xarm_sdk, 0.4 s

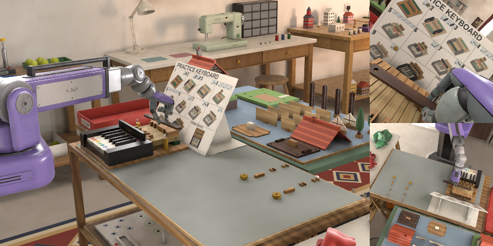R 629 298 126, 5 6 -100, 100 8 5, 0, tips 15 34 122, 16 63 122, 7 32 70, -8 29 65, -17 31 57. Base. Camera -86 -1384 714, 41 86 -31, 90 -44 -4
arm.set_servo_cartesian([628.9, 298.0, 126.3, 177.1, -3.5, 94.8])
arm.set_gripper_position(0)
arm.move_thumb(15.2, 33.6, 121.6)
arm.move_index(16.0, 63.3, 122.4)
arm.move_middle(6.9, 32.4, 69.8)
arm.move_ring(-7.6, 28.8, 64.6)
arm.move_little(-16.8, 31.1, 56.8)
base.move(0.0, 0.0, 0.0)

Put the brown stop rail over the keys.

arm.set_servo_cartesian([608.2, 355.1, 107.3, 176.7, -4.0, 94.8])
arm.move_thumb(16.3, 47.0, 116.8)
arm.move_index(17.5, 50.6, 119.7)
arm.move_middle(6.9, 32.4, 69.7)
arm.move_ring(-7.8, 29.1, 63.4)
arm.move_little(-16.0, 30.3, 57.8)
base.move(-0.1, 0.2, 0.0)
